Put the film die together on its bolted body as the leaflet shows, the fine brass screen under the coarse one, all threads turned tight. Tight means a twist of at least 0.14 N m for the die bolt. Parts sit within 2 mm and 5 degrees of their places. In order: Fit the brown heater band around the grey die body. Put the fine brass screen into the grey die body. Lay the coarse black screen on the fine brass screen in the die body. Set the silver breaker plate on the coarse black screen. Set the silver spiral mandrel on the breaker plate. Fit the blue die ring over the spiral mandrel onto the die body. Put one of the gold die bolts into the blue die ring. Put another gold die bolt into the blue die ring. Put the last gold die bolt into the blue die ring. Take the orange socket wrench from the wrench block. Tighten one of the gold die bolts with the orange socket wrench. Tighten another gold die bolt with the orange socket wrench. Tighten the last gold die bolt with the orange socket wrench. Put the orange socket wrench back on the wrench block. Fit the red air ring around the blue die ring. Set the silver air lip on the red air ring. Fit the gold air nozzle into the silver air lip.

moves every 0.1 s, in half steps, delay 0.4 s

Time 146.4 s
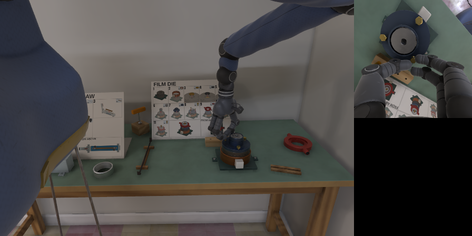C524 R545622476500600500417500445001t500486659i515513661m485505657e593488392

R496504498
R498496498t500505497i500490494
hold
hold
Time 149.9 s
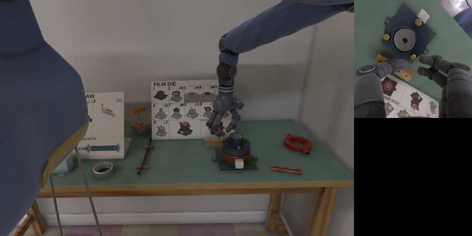C524 R545617476500600500417500445023t500476659i515522661m485522660e593487390

Rt500480496i500520497m500520497
hold
Rt500496499
hold
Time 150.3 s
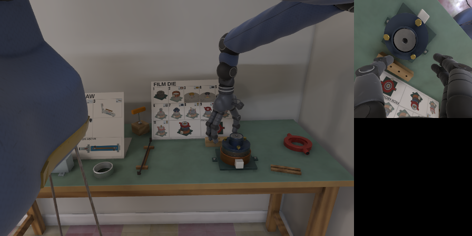C524 R545617476500600500417500445135t500420680i515579681m485578681e593487390

R494494501500502500500t500505500i500495500m500495500
R479486510500508500500t500512500i500488500m500488500
R460480523500516500500t500511500
R441478535500524500500t500510499i500491499m500490499
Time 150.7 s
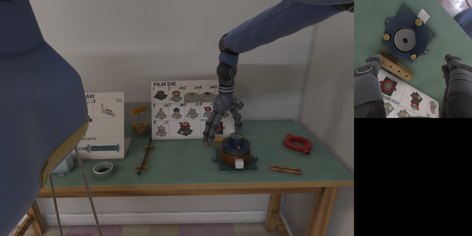C524 R545617476500600500417500445152t500408677i515590679m485590678e593487390

R428478542500528500500t500508499i500490499m500490499e473500562
R422480545500530498500t500506500i500490500m500489500
R424482546500530498500t500506500i500489500m500488500
R424484544500530500500t500506500i500488500m500488500
